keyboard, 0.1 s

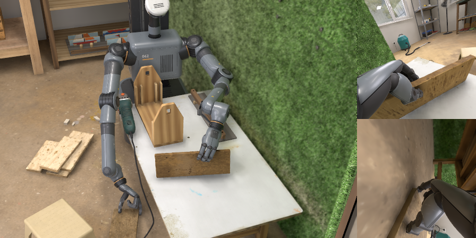R -219 1686 1519, -10 69 -71, 99 3 -10, 55, tips 12 -1 123, 28 99 124, 6 43 75, -13 40 67. L 116 1298 1495, -36 92 -13, 5 16 99, 10, tips 17 -32 124, 25 -58 124, 6 -57 124, -13 -56 121. Base. Camera 1711, 1 59 81, 100 -1 0

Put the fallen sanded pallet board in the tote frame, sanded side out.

R> a4 w4 q1 x14 L> s1 x10
